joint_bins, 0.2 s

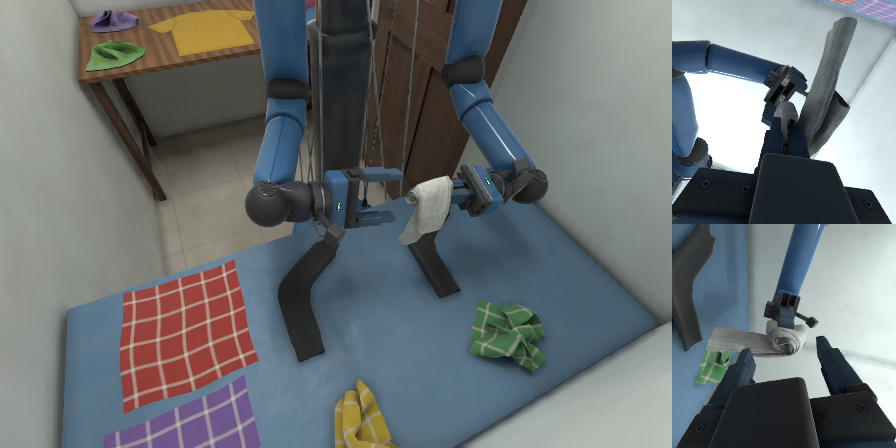R joints 24 -10 104 83 -105 162, 384 -118 994, 16 98 -14, -32 18 93, 76. L joints -5 2 79 97 -96 86, 400 -31 983, -16 -98 13, 98 -17 -9, 9. Torso joints 739. Base. Camera 718 -380 1444, -55 25 -79, 39 92 2

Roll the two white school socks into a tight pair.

128 129 129 127 127 128 207 128 128 128 128 128 128 13 128 128 128 128
